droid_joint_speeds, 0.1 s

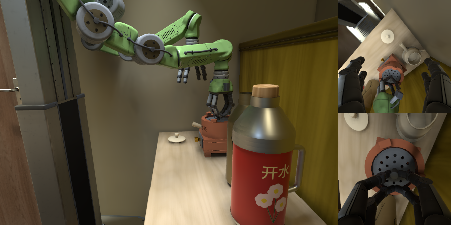R joints -29 30 22 42 141 116 151, 560 72 170, 0 0 -100, 94 34 0, 11, tips 19 -14 145, 18 13 145, -18 5 142, -18 -5 142. L joints 0 -30 89 59 107 162 -23, 448 199 310, 0 0 -100, 65 76 0, 126, tips 19 74 146, 18 -74 146, -18 -74 146, -18 74 146. Torso joints 807. Base. Camera 423 -766 389, -9 97 -24, 100 9 -4

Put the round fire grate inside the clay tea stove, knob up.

[0.01, 0.09, -0.16, -0.07, 0.11, -0.20, 0.09, 1.00, 0.000, 0.000, 0.000, 0.000, 0.000, 0.000, 0.000, 0.000, 0.000, 0.000, 0.000, 0.000, 0.00, 0.00, 0.00, 0.00, 0.00, 0.00, 0.00, 0.00, 0.000, 0.000, 0.000, 0.000, 0.000, 0.000, 0.000, 0.000, 0.000, 0.000, 0.000, 0.000, 0.000, 0.000, 0.000, 0.00]
